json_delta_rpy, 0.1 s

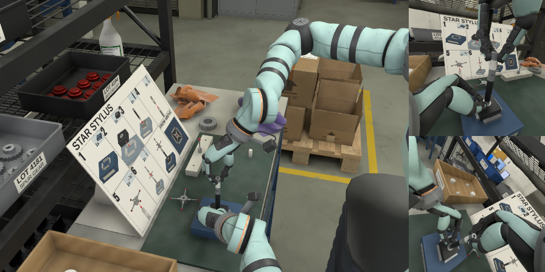R 456 -14 1023, -1 0 -100, 87 48 -1, 2, tips 13 31 104, 20 48 105, 5 42 104. L 455 6 927, 1 -74 -67, -100 -1 0, 0, tips 14 -32 104, 14 -46 105, 5 -37 61. Base. Camera 284 649 1649, 24 -77 -59, -96 -28 -2

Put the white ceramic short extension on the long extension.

{"right": {"position": {"x": -0.3, "y": 0.4, "z": 0.1}, "rotation": {"roll": -0.2, "pitch": -0.1, "yaw": -9.1}, "grip": 0.00, "thumb": {"thumb_x": -0.2, "thumb_y": -3.7, "thumb_z": 1.3}, "index": {"index_x": 0.5, "index_y": 3.0, "index_z": 1.0}}}
